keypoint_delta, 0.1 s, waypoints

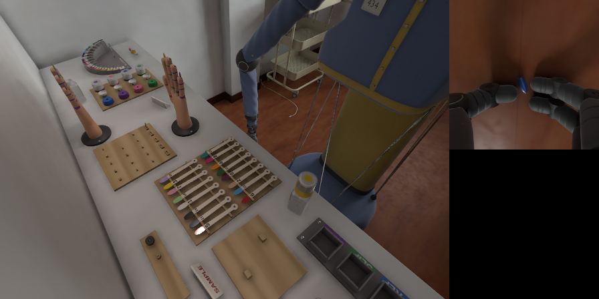R 139 1364 1180, 0 100 0, -61 0 80, 16, tips 0 -20 158, 15 18 160, -15 18 160. Base. Camera 1365, -4 75 66, 100 5 0

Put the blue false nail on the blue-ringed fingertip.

R503500503498499498498500498t500500500i500500500m500501500 B500500500
